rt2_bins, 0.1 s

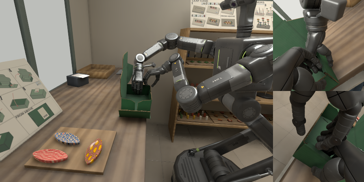R 548 -95 806, 0 0 -100, -4 100 0, 7, tips 17 37 123, 21 58 125, 4 59 124, -13 58 122, -27 59 109. L 485 -85 866, 24 -3 -97, -97 6 -24, 25, tips 15 -28 124, 21 -70 125, 4 -65 125, -13 -66 122, -27 -69 110. Base. Camera 506 849 1167, 6 -93 -35, -100 -8 4

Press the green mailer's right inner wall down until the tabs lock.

0 129 128 127 128 128 128 255 128 128 128 128 128 128 128 128 128 128 128 128 128 128 128 129 128 127 128 128 128 192 128 128 128 128 129 128 128 128 128 128 128 128 128 128 128 128 128 128
